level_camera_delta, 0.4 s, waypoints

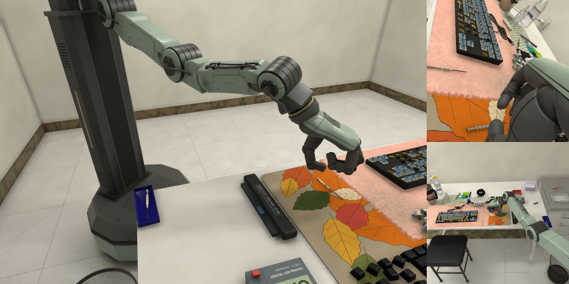R 262 388 516, 4 100 -6, 96 -5 -28, 9, tips 22 37 129, 24 77 130, 8 53 89, -13 48 79. Camera 432, -2 49 87, 100 4 0

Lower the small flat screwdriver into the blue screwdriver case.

R499514498500504501502t500498500i499501500m500500499r500500500
